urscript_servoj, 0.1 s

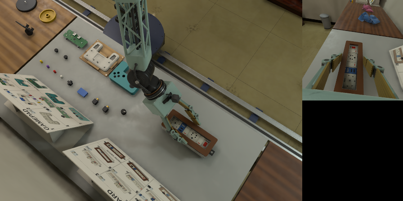R joints 45 62 95 -70 -32 31, 841 -582 82, 70 0 -72, -1 -100 0, 90. Torso joints 228. Base. Camera 925 -902 1124, -26 30 -92, 80 60 -3
servoj([0.7896, 1.0835, 1.6639, -1.2182, -0.5529, 0.5428])
rq_move(124)
set_torso([0.228])
set_base([0.000, 0.000, 0.0000])

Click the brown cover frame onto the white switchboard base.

servoj([0.7920, 1.0924, 1.6662, -1.1915, -0.5683, 0.5127])
rq_move(137)
